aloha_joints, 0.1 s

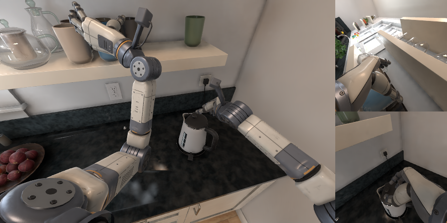R joints 70 8 -73 79 -147 55 -76, 572 147 332, 15 71 -69, 97 -22 -2, 21, tips 15 21 124, 15 72 126, 6 43 75, -10 40 66, -21 39 59. L joints 43 12 7 117 -78 -66 112, 415 443 664, 68 67 31, 73 -64 -22, 96, tips 15 12 123, 21 -106 124, 4 -106 125, -13 -107 122, -28 -104 102. Torso joints 822. Camera 112 43 707, 65 39 -66, 51 -86 0
[0.751, 0.214, 0.121, 2.034, -1.359, -1.158, 1.948, 1.00, 0.015, 0.012, 0.123, 0.021, -0.106, 0.124, 0.004, -0.106, 0.125, -0.013, -0.107, 0.122, -0.028, -0.104, 0.102, 1.230, 0.140, -1.267, 1.371, -2.559, 0.956, -1.330, 0.22, 0.015, 0.021, 0.124, 0.015, 0.072, 0.126, 0.006, 0.043, 0.075, -0.010, 0.040, 0.066, -0.021, 0.039, 0.059, 0.822]

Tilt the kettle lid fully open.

[0.850, 0.213, 0.027, 1.906, -1.480, -1.354, 1.987, 1.00, 0.015, 0.012, 0.123, 0.021, -0.106, 0.124, 0.004, -0.106, 0.125, -0.013, -0.107, 0.122, -0.028, -0.104, 0.102, 1.223, 0.053, -1.311, 1.163, -2.525, 0.828, -1.446, 0.22, 0.015, 0.021, 0.124, 0.015, 0.072, 0.126, 0.006, 0.044, 0.074, -0.010, 0.040, 0.067, -0.021, 0.039, 0.059, 0.822]
